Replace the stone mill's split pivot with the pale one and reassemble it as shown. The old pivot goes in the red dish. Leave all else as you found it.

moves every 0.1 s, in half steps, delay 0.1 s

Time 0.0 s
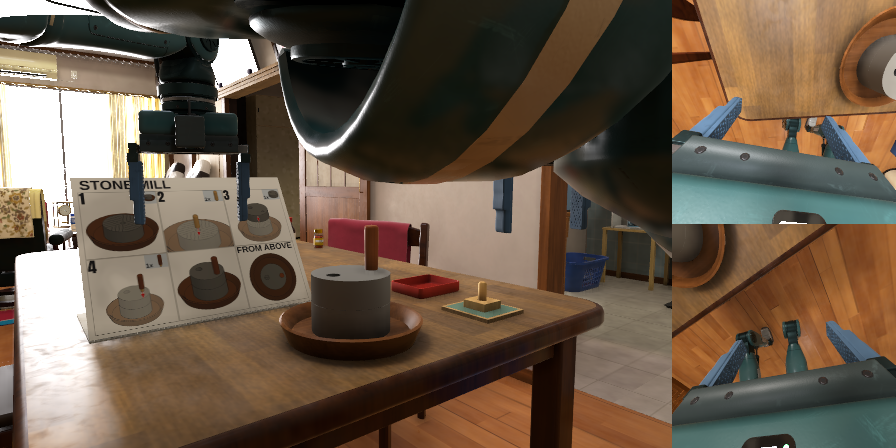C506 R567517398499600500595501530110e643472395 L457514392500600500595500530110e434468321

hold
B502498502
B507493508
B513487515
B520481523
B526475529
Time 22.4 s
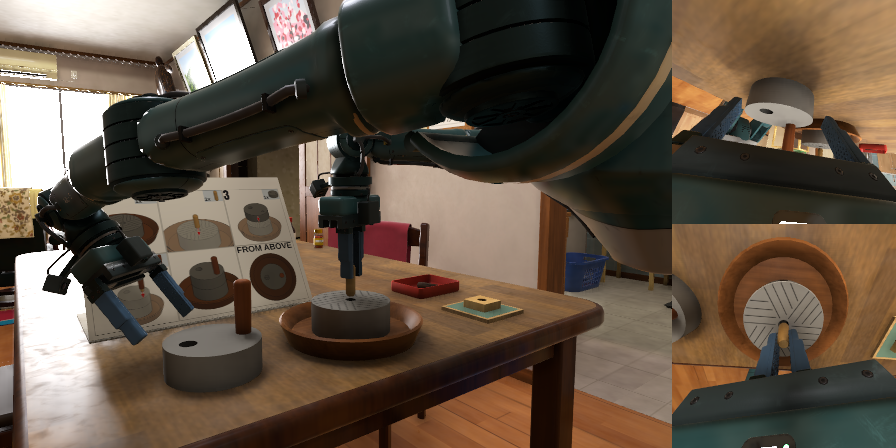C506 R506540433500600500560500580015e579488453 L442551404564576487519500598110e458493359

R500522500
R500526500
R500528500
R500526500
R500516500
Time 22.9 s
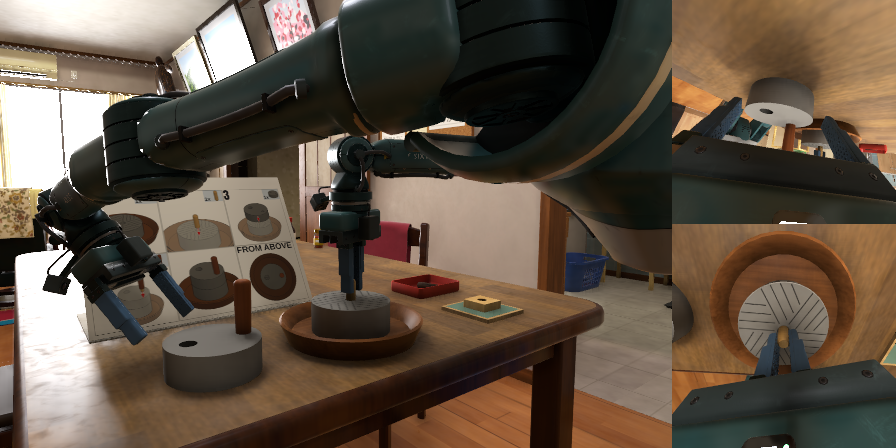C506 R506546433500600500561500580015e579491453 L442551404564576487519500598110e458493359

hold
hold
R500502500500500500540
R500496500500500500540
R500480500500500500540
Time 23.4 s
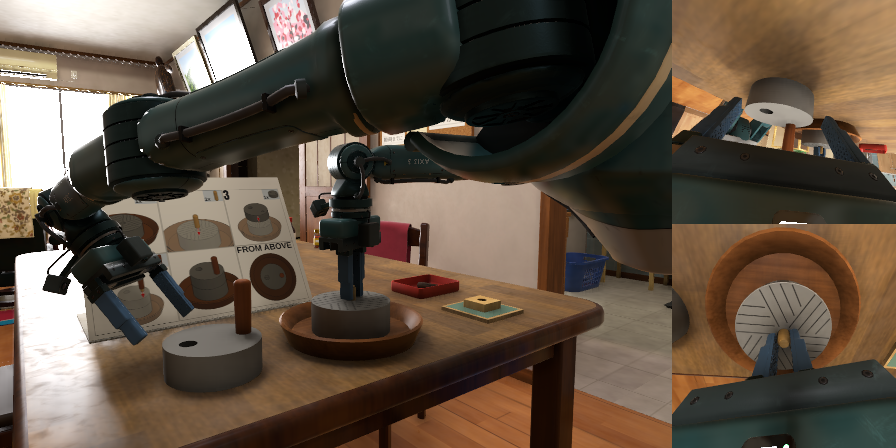C506 R506548433500600500561500580022e579492453 L442551404564576487519500598110e458493359

R499462498500498500540
R490452488502494506540
R481452474505490512540
R472466461508484519540
R466484450512480524540
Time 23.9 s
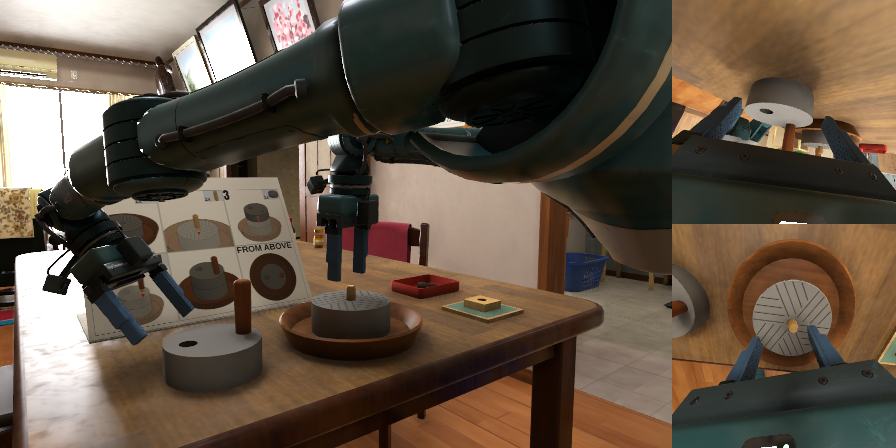C506 R504538429494600502556501583067e579487453 L442551404564576487519500598110e458493359

R461492444512478527538
R461492444512478527500
R461494444512476527500
R461494444512476527500
R462494445512478527500
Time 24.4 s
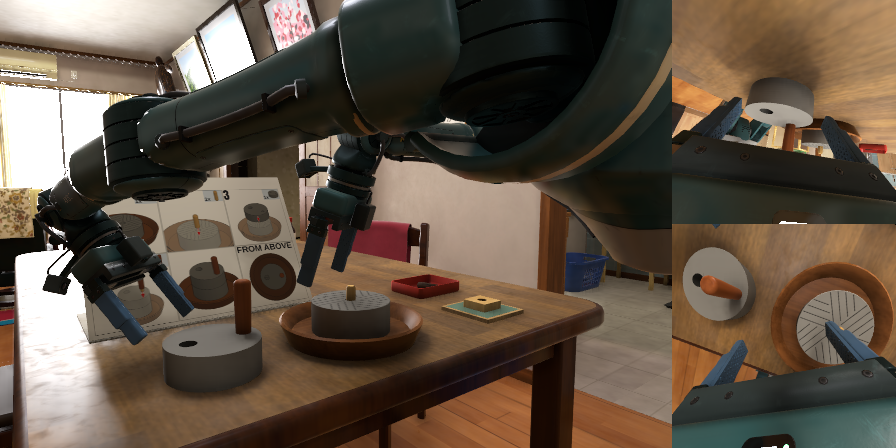C506 R494536414469594509537503593110e575486451 L442551404564576487519500598110e458493359

R462496448512478527500e483512486
R461506450512480527500e484522484
R457522452510484528500
R454546458508490525500
R455564467505496522500
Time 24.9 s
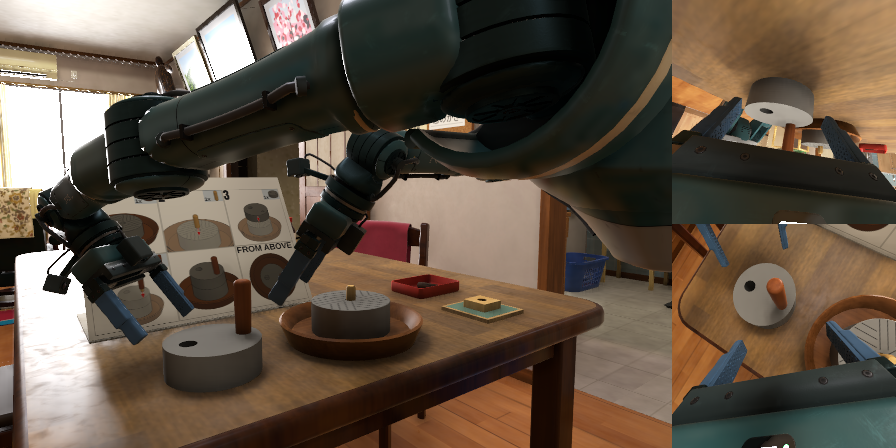C506 R483538400444582511520500598110e570490446 L442551404564576487519500598110e459493359

R465558477504498517500
R478542487502500512500
R488522495
R497508500501500502500
hold
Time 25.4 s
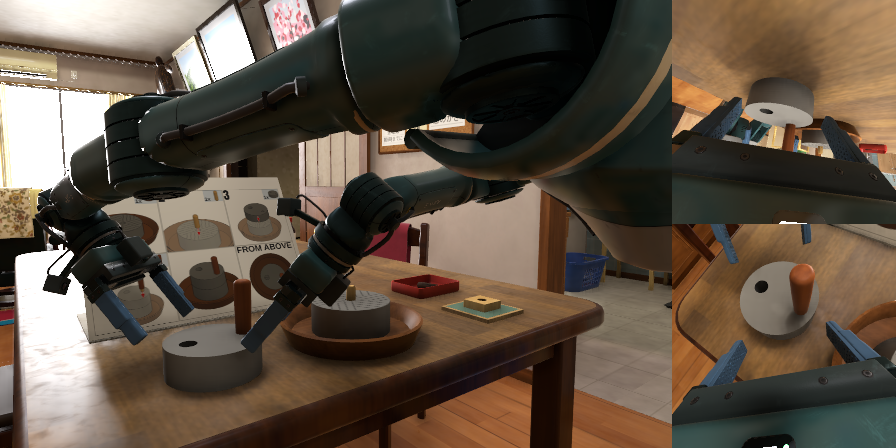C506 R476549396436576512519500598110e566499441 L442551404564576487519500598110e459493359

R501500502
R498504501 L500502500
R494518502 L504516499
R486532502 L510530497
R477542504498502501500 L519540495
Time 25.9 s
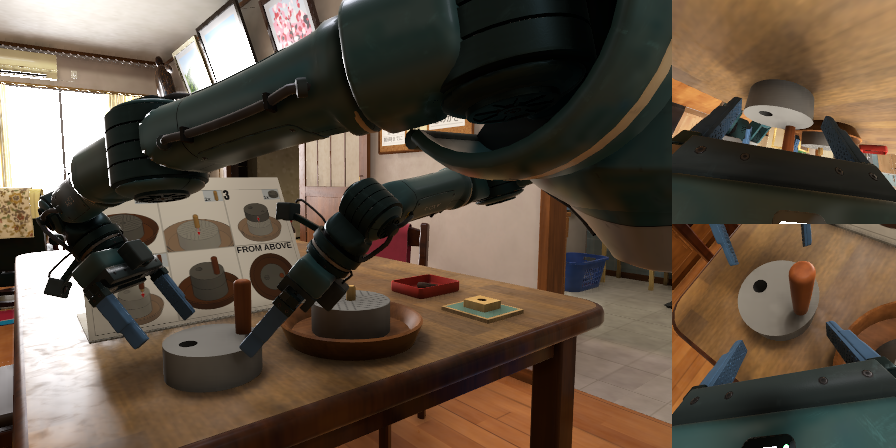C506 R476552396436576512518500598110e566499440 L443553404564576487519500598110e459494359

R470544504 L527540495
R470528507 L532526494e482506463
R471510506 L530510493e481496461
R474500506 L526500494
R475500505500500500500 L527500495500500497500
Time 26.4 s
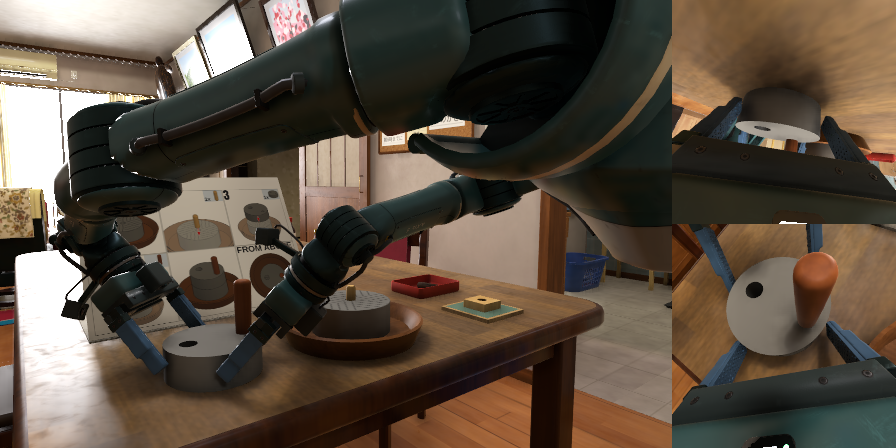C506 R469559397436576512519500598110e563503435 L449560402563577488518500598110e455496350

R472500507 L530500498
hold
hold
R474486509 L531492500
R474468509 L531480500
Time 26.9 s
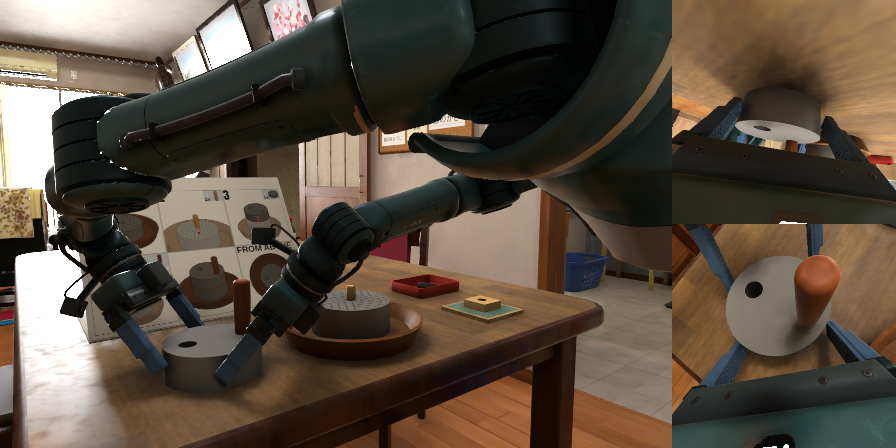C506 R468559397438577512519500598110e562502435 L449559402561578489517500598110e454495347

R474440509 L531452500
R475414511e492466506 L533430502
R482394515e500460516 L539412506
R492390522 L550406513
R515404540 L574420529
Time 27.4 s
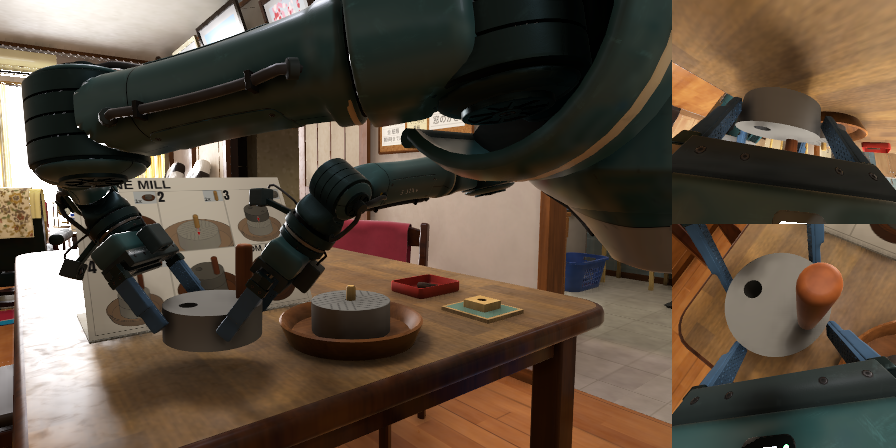C506 R470544398440579512519500598110e562496437 L450544403562578489517500598110e451489344

R538428555 L595444546e503482519
R552452566 L613468557
R559466568 L618480560
R562476568 L621486561
R563480570 L622492562
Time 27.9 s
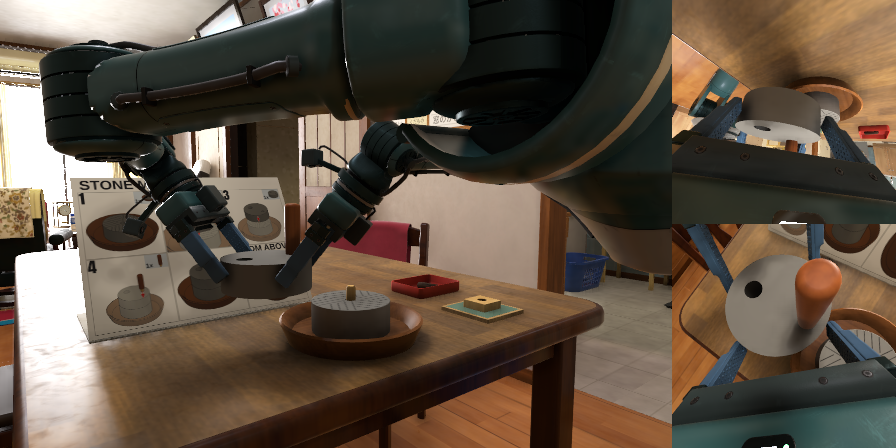C506 R488533411439579512519500598110e576488452 L468533416562578489517501599110e452485348

R563486570 L622496562e528506555
R562488568 L621498561
R557490562 L616500555
R548492554 L606502549
R526494541 L585504536
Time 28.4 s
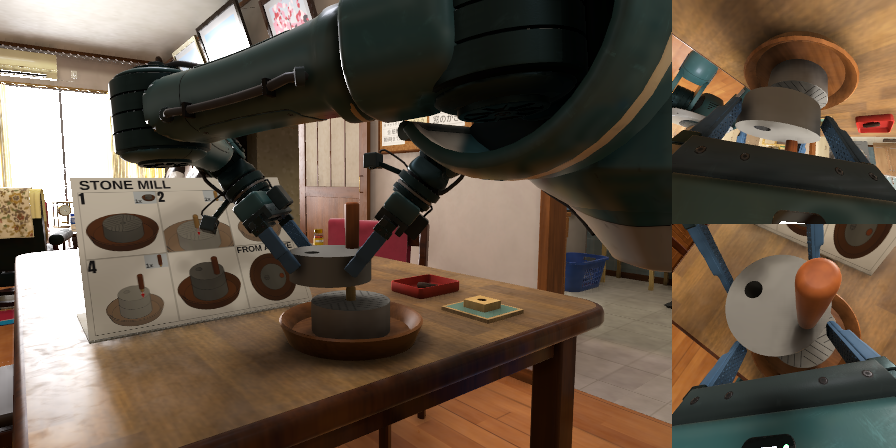C506 R510534427439579511519501598110e603487463 L491534431562578488517501598110e459485362

R507496528 L565506521
R490494516 L549502509
hold
L536494499
hold
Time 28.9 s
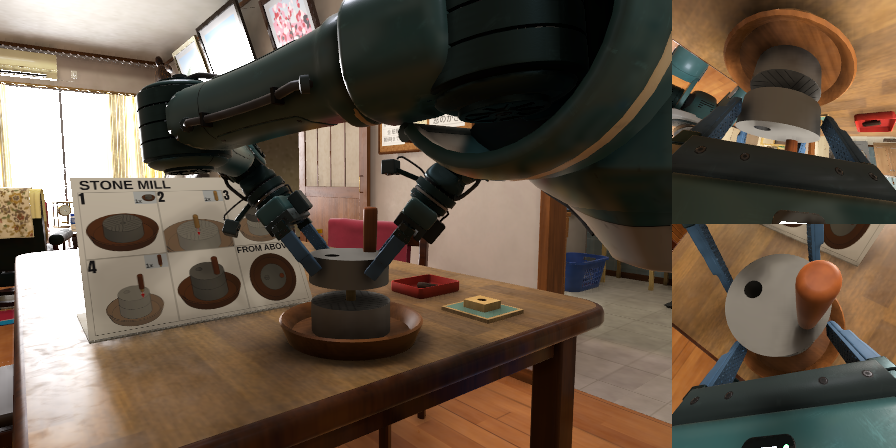C506 R516536431439578512519500598110e613487464 L496536436562578488517501598110e463487367

hold
R478488505 L537500501
R480494507 L540508501
R480500507 L538514499
R478502505 L536516499
R475504505 L536518499
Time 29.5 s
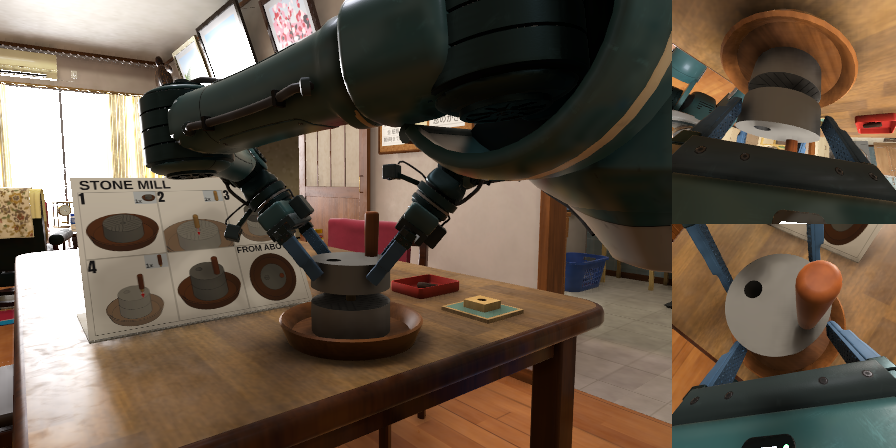C506 R516538431439579512519500598110e614488464 L497538436562578488518501598110e463488367

R477508506 L534520500
R477508506 L534520500e507510505
R475506505 L534518497e505510503
R475496505 L533508499
hold
